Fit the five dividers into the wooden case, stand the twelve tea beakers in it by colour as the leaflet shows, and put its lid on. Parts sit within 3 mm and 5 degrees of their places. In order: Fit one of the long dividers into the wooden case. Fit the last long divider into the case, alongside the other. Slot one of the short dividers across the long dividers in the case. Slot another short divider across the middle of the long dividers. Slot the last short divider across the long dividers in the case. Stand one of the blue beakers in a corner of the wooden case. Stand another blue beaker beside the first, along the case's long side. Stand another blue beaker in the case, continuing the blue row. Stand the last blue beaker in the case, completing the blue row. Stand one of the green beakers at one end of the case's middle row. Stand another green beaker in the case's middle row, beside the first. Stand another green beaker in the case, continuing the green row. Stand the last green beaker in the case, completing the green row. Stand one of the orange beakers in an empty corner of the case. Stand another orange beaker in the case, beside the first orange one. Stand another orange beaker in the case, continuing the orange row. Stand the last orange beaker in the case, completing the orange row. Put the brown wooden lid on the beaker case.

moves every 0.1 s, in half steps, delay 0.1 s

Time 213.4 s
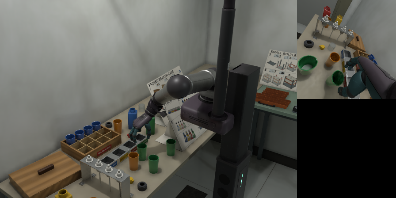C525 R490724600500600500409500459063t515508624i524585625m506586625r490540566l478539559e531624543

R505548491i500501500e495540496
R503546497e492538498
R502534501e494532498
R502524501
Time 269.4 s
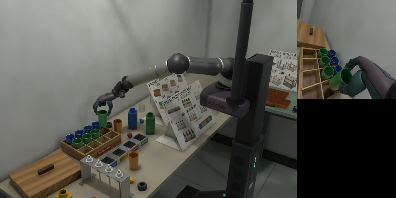C525 R434709646479598498403479492046t515514625i523576625m506576626r490543556l478542551e537622610

R504534501505498497500
R504558501
R502570501502500499500e487556502
R504578501
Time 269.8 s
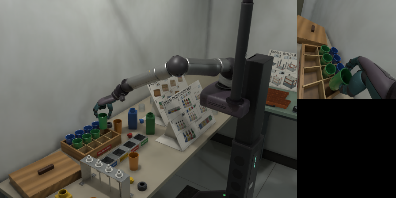C525 R434715646480598500402481491046t515514625i523576625m506576626r490543556l478542551e536625611

R504580501
R504570501t500517497i500492499
R504560499500500500500
R504542501
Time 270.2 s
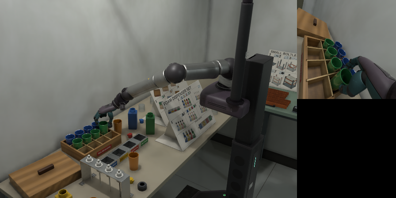C525 R434729646481598500402481491046t515514625i524576625m506576626r490543556l478542551e534635612

R504528501
hold
hold
hold
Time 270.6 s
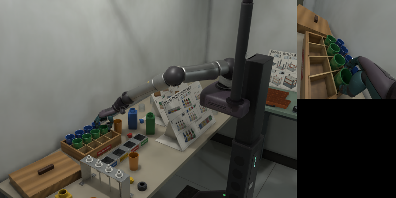C525 R434734646481598500402481491046t514514624i524576625m506576626r490543556l478542551e533639613

R502500499t501513498i499494499m500494498
Rt500504500i500498500m500498500
Rt500499500i500501500m500501500
Rt500497500i500503500m500503500
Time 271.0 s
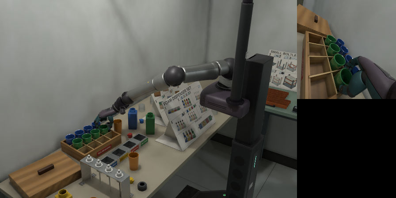C525 R434734646481598500402481491048t514513624i524576625m506576626r490543556l478542551e533640613

Rt500496500i500505500m500505500
hold
Rt500499500i500503500m500504500r500499501l500499501
hold
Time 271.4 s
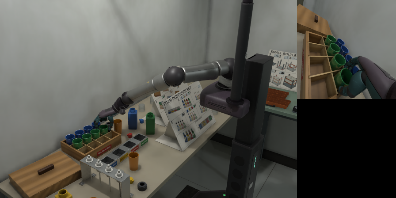C525 R434734646481598500402481491056t514510624i524581625m506581626r490543556l478542551e533640613

hold
hold
R504494501e504502495
R504478501e504490495
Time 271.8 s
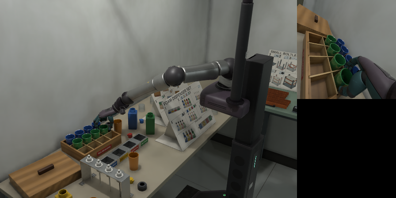C525 R434734646481598500402481491057t514510624i524582625m506583626r490542557l478541552e533640613

R506456502r500500502l501500501e507476490
R511418505t501501500r500499504
R521388512r500499503l501498505
R539372524500502500500m500499500r500497504l500499504e525400486
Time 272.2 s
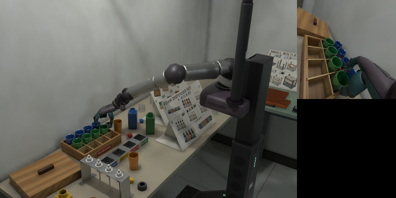C525 R434726647481598501402481491057t515510624i524582625m506583626r490541560l478541553e534636611

R556374535501502498500r500498504l500499502e532402484
R575386549501504498500l500500502
R588400557501504496500
R600416565499506496500r500501501
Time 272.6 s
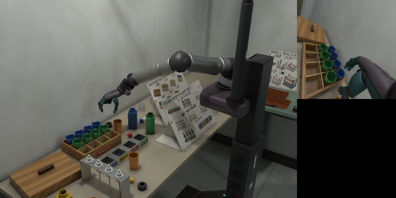C525 R443705653481598501402481492056t515511624i524582625m506582626r490539564l478540557e539619608

R607428569499506496500r500501501l501500502e535424500
R612440572499508496500r500501501e532436503
R616448573499508496500r500500501e529444508
R619458576499508496500r500500501e528446512
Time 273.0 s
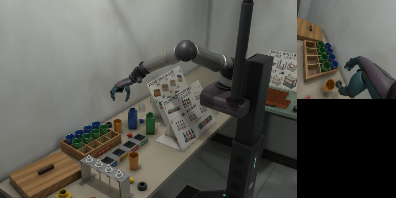C525 R461693664483598502402483496056t515511624i524582625m506582626r490540565l479540559e545606608

R621464579499508496500e522450517
R623470580500510494500e519456522
R623474580500510494500e513460527
R623480580500510494500e510464530
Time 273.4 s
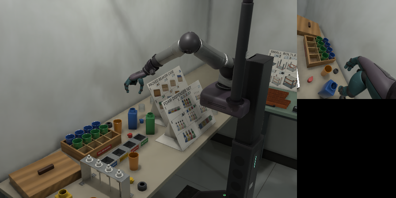C525 R481687677485599502401485502056t515511624i524582625m506582626r490540566l479540559e549597611

R623482580500512494500e504468537
R623486580500512494500e500472542
R623488580497512495500e494476548
R623492580497512495500e488482557
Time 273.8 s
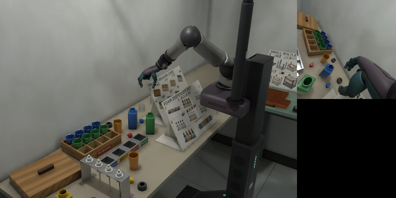C525 R501684690488599503401488508056t515511624i524582625m506582626r490540566l479540559e550591616

R622494581497512495500e483486564
R623498580500512494500e481488572
R623500580500512494500e479492579
R623500580500512494500e478496589
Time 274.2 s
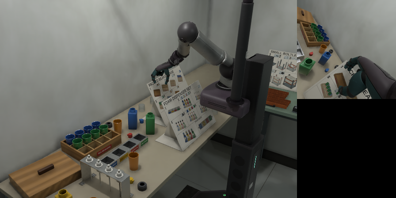C525 R521684704491600503402491515056t515511624i524582625m506582626r490540566l479540559e548588627

R623502580497512495500e477502600
R623506580497510495500e480506611
R625510580497510495500e483512622
R623514580497510495500e487516630
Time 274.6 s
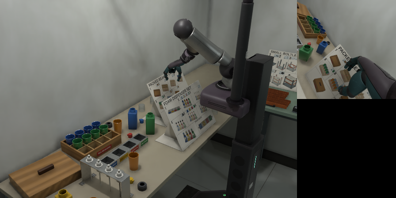C525 R541685717494600502403494522056t515511624i524582625m506582626r490540566l479540559e544588643

R623516580499510496500e494522636
R621522577499510496500e503528640
R621528577499510496500e512534645
R619538576497510495500e521544648
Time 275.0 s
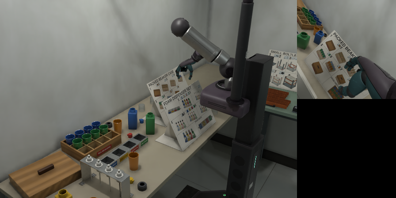C525 R562688731497600502404497527056t515511624i524582625m506582626r490540566l479540559e543591666

R617544576e530552646
R612556572499508498500e538560642
R608568567e546568636
R595586559501506498500e547578626
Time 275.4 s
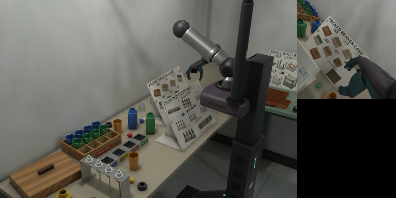C525 R581696743499600500405499532056t515511624i524582625m506582626r490540566l479540559e547599691

R583600551501504498500e547584612
R560602536e539582588
R539596522
R520576510500502500500
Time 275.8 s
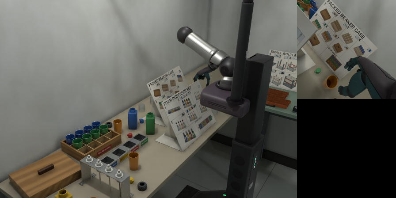C525 R594712752500600500406500534056t515511624i524582625m506582626r490540566l479540559e555613711

R510554503
R504530499
hold
hold
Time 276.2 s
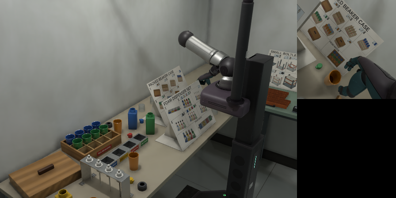C525 R596721753500600500406500534056t515511624i524582625m506582626r490540566l479540559e558620716

hold
R501498498
hold
hold
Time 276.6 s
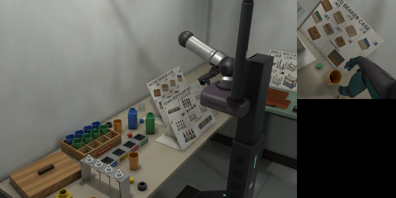C525 R596721753500600500406500535056t515511624i524582625m506582626r490540566l479540559e558620717

hold
R499500498
hold
hold
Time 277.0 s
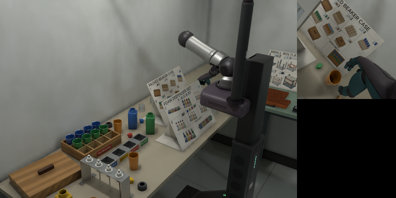C525 R595721753500600500406500535056t515511624i524582625m506582626r490540566l479540559e558620716

hold
R497508489t500496500i500505500m500504500
R494518479
R493534475t500497500i500503500
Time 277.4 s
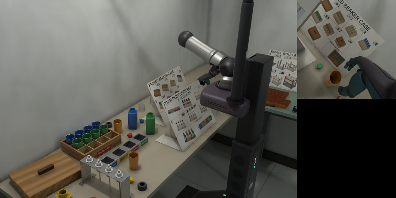C525 R595722752500600500406500535060t515509624i524585625m506584626r490540566l479540559e558620716

R492544477
R496548484
R498546491e496538507
R501538496e500532508
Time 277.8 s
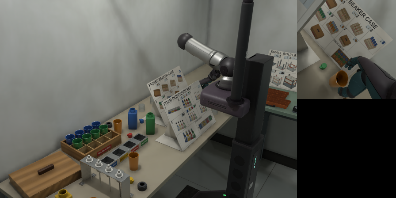C525 R594729749500600500406500535063t515508624i524586625m506586626r490540566l479540559e557624717

R501526498
hold
R502506499
R502502499
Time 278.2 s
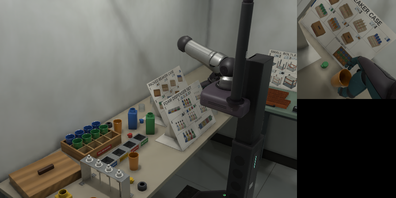C525 R594734749500600500406500535064t515508624i524586625m506586626r490540566l479540559e557628718

hold
hold
Rt500505500i500495500m500495500
hold
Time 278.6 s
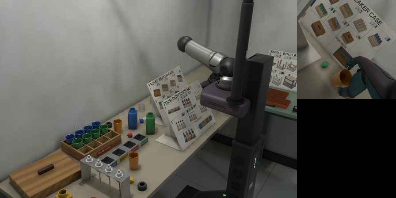C525 R594734749500600500406500535063t515508624i524586625m506586626r490540566l479540559e557629718

Rt500505500i500495500m500495500
Rt500504500i500495500m500494500
Rt500504500i500495500m500494500
Rt500504500i500495500m500494500
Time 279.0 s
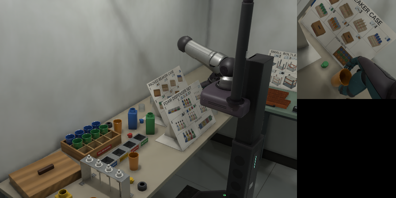C525 R594734749500600500406500535050t515513624i524579625m506578626r490540566l479540559e557629718

Rt500499500i500495500m500499499
Rt500502500i500499500m500498499
Rt500509499i499498500m500495499r500500498l500500499
Rt501516498i499495499m500493498r500500497l500500497
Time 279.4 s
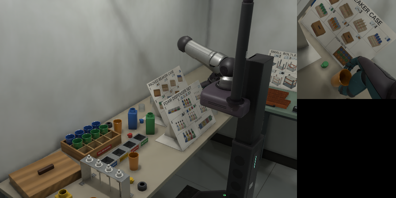C525 R594734749500600500406500535049t515512625i524576626m506576625r490540566l479540559e557629718

Rt501517498i499493499m500492498r500500497
Rt501517498i499491499m500490498r500500497l501500498
Rr500500497l501501498
Rr500500497l501501498
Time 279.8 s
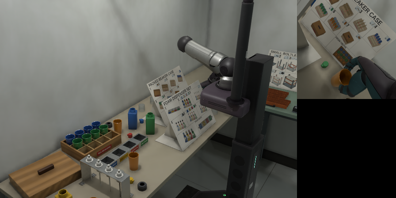C525 R594734749500600500406500535046t515514624i523575626m506576625r490540562l479540556e557629718

Rr500500497l500500498
Rt501518497r500501497l500500498
R501496498
R501480498r500501498l500501498
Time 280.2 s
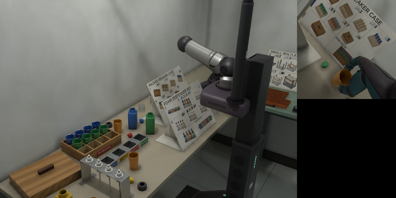C525 R594734749500600500406500535046t515514624i523575626m506576626r490540558l479540553e557629718

R501458498
R498420499
R497390497t501517497r499501499l500501499e483422460
R491368495e480410446
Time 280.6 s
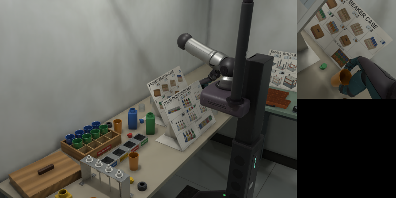C525 R593726749500600500406500535046t515514624i523575626m506576626r490541557l478541552e557624716

R483362493500498500500e479408436
R474364490r500502499e478408425
R464368487e477410414
R451372484498498499500e476416403
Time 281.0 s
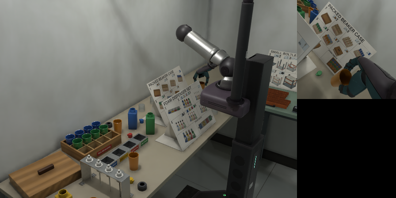C525 R590703748500600501406500534046t515514624i523575626m506576626r490543556l478542551e553609706

R441378481500496500500e476422395
R427386479500494500500e477432387
R418396474500492500500e480442382
R406406473500492500500e481452380
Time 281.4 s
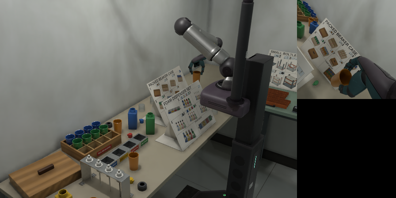C525 R580683745500600501405500532046t515514624i523575626m506576626r490543556l478542551e549595689

R396414470500490500500e485462381
R389426468499490502500e486474385
R385436466499488502500
R381446465499488502500
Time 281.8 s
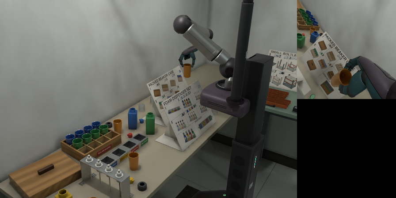C525 R562669740500600501404500526046t515514624i523575626m506576626r490543556l478542551e546588669

R377454464500486500500
R373464463500486500500
R371472462500486500500e487512430
R371478462499486502500e486516440
